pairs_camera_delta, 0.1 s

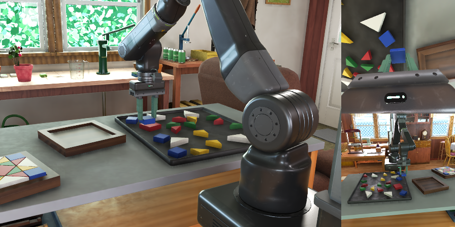R -80 7 1200, -2 96 27, -86 12 -49, 40. Base. Camera 1278, 2 -96 -26

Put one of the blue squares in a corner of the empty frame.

position x=-55 y=+1 z=-10 rotation rx=+0.0 ry=-2.9 rz=-0.8 grip=-5 | base forward=+0 left=+0 turn_left=+0.0
